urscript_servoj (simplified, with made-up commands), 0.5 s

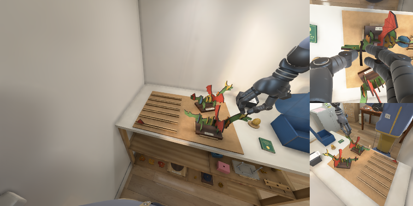R joints 139 54 -126 121 -72 30 65, 628 -309 222, -1 16 -99, 1 99 16, 13, tips 0 -18 176, 15 18 178, -15 17 178. Torso joints 573. Base. Camera 137 18 579, 73 23 -64, 29 -96 -1
servoj([2.4296, 0.9381, -2.2059, 2.1106, -1.2633, 0.5268, 1.1308])
rq_move(233)
set_thumb([0.000, -0.018, 0.176])
set_index([0.015, 0.018, 0.178])
set_middle([-0.015, 0.017, 0.178])
set_torso([0.573])
set_base([0.000, 0.000, 0.0000])

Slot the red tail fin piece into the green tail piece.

servoj([2.4436, 0.8357, -2.1483, 2.1224, -1.2430, 0.5959, 1.0908])
rq_move(231)
set_thumb([0.000, -0.019, 0.176])
set_base([0.000, 0.000, 0.0005])
